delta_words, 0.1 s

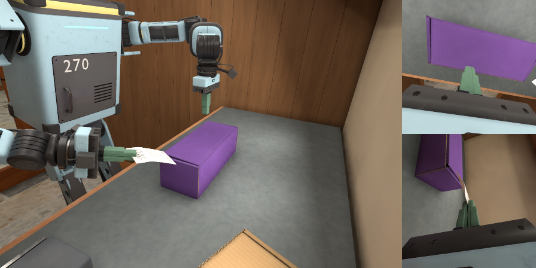R -162 282 493, 95 17 26, 16 -98 5, 0. L 25 251 766, 1 100 0, -46 0 -89, 0. Base. Camera 450, 1 41 91, 100 -3 0

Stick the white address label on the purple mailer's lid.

R right 22 up 1 away 16 ccw 5 close 1 L right 0 open 1 B500500500
